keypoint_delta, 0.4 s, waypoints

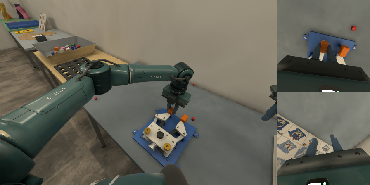R 441 315 214, 0 100 0, -10 0 100, 44. L 162 423 369, 0 100 0, 73 0 -68, 21. Base. Head 15 40. Camera 485, 0 64 76, 100 0 0

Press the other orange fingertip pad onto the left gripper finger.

R499499496 L500501501510500490490500509 B500500500 E500500
